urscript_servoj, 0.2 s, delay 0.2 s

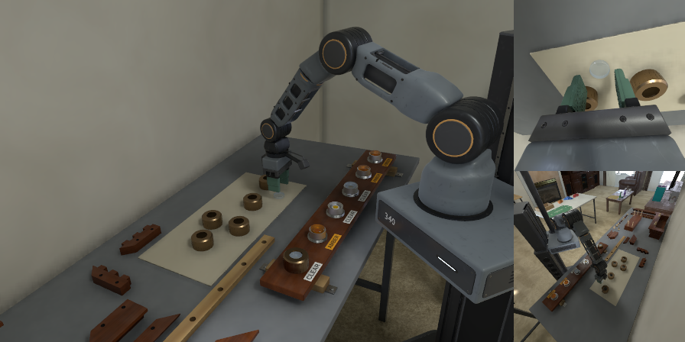R joints 66 59 83 0 38 -15, 270 -478 851, 0 0 -100, 78 62 0, 47. Torso joints 587. Base. Camera 705 584 1474, -29 -85 -45, -93 36 -6
servoj([1.1575, 1.0283, 1.4488, 0.0018, 0.6659, -0.2607])
rq_move(128)
set_torso([0.587])
set_base([0.000, 0.000, 0.0000])

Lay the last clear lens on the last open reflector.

servoj([1.1575, 1.0948, 1.4176, 0.0019, 0.6311, -0.2609])
set_base([0.000, 0.000, -0.0001])
